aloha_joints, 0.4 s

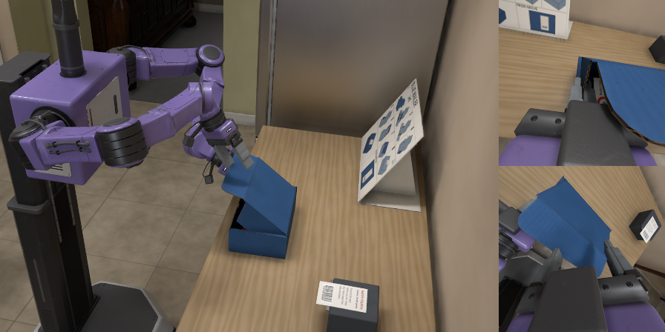R joints 111 23 79 109 -74 -94 61, 503 -5 224, 50 1 -87, 72 -57 41, 82. L joints 87 41 63 122 -149 -92 135, 545 118 101, 91 1 -42, 0 -100 -2, 7. Torso joints 736. Base. Camera 781 -1257 1031, -16 83 -54, 98 21 3
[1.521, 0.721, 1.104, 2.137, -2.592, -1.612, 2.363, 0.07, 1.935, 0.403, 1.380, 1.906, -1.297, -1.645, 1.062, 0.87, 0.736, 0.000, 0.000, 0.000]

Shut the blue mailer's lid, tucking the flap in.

[1.521, 0.724, 1.105, 2.148, -2.592, -1.622, 2.365, 0.00, 1.927, 0.399, 1.375, 1.912, -1.311, -1.646, 1.075, 0.87, 0.735, 0.000, 0.000, 0.000]
